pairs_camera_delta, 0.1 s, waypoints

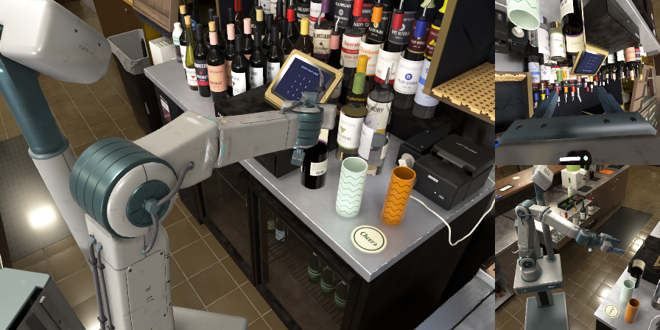R 154 -134 890, 26 -28 92, -96 -13 23, 77. Camera 839, -5 -76 -64

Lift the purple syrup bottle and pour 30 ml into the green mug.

position x=+7 y=-3 z=+26 rotation rx=+3.5 ry=+0.5 rz=-1.0
